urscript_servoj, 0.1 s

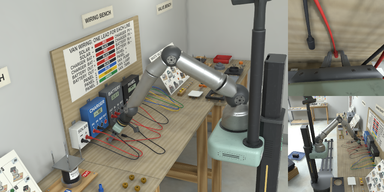R joints -26 49 -8 99 39 -3 -27, 668 201 17, 57 9 -82, -16 99 0, 28. Torso joints 489. Base. Camera -273 1567 951, 43 -81 -39, -90 -44 -8
servoj([-0.4459, 0.8468, -0.1349, 1.7349, 0.6885, -0.0440, -0.4638])
rq_move(190)
set_torso([0.489])
set_base([0.000, 0.000, 0.0000])

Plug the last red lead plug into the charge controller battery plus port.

servoj([-0.4523, 0.8625, -0.1495, 1.7054, 0.6916, -0.0286, -0.4610])
